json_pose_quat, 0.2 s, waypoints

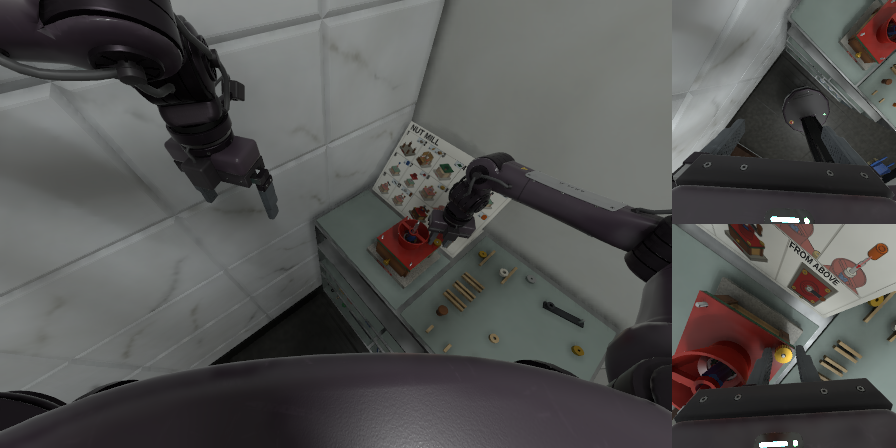R 486 -338 119, 0 0 -100, -27 -96 0, 33. L 394 148 441, 0 0 -100, -34 -94 0, 110. Base. Camera 128 -4 744, 57 -2 -82, -4 -100 0
{"right": {"position": [0.486, -0.338, 0.119], "rotation": [0.002, -0.990, 0.139, 0.002], "gripper": 0.033}, "left": {"position": [0.394, 0.148, 0.441], "rotation": [0.001, -0.985, 0.173, 0.002], "gripper": 0.110}, "base": [0.000, 0.000, 0.000]}

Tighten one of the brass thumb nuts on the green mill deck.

{"right": {"rotation": [0.002, -0.994, -0.105, 0.002]}, "left": {"position": [0.394, 0.148, 0.440], "rotation": [0.001, -0.986, 0.168, 0.001]}, "base": [0.000, -0.001, 0.000]}
